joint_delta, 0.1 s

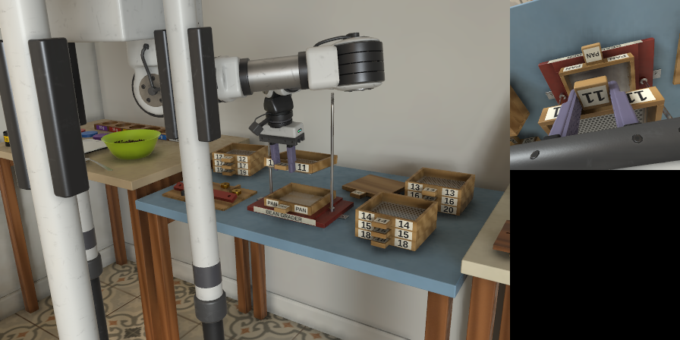R joints 75 96 -100 133 81 -76 64, 610 -60 149, 12 -1 -99, 8 100 0, 35. Torso joints 670. Base. Camera -493 -633 535, 82 49 -30, 51 -86 -4

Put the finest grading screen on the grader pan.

R494457429492416523515465 B500500500
